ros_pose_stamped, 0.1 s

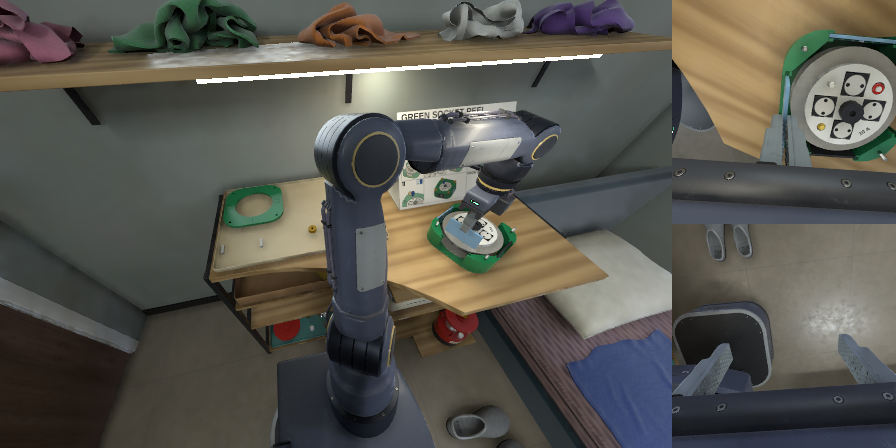R 329 -348 842, 0 0 -100, 0 -100 0, 110. L 371 374 908, 0 0 -100, 89 45 0, 3. Base. Head 78 47. Camera -13 78 1309, 14 67 -73, 98 -20 0
right_pose: {position: {x: 0.3285, y: -0.3484, z: 0.8416}, orientation: {x: -1.000, y: 0.000, z: 0.001, w: 0.001}}
right_gripper: {position: 0.1100}
left_pose: {position: {x: 0.3713, y: 0.3738, z: 0.9077}, orientation: {x: -0.526, y: -0.851, z: -0.001, w: 0.000}}
left_gripper: {position: 0.0028}
base: {forward: 0.0000, left: 0.0000, turn_left: 0.000}
head: {pan: 1.370, tilt: 0.821}

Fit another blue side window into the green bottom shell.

right_pose: {position: {x: 0.3285, y: -0.3484, z: 0.8417}, orientation: {x: -1.000, y: 0.000, z: 0.001, w: 0.001}}
left_pose: {position: {x: 0.3711, y: 0.3741, z: 0.9054}, orientation: {x: -0.526, y: -0.851, z: 0.003, w: -0.003}}
left_gripper: {position: 0.0003}
base: {forward: 0.0001, left: 0.0000, turn_left: 0.000}
head: {pan: 1.369, tilt: 0.821}
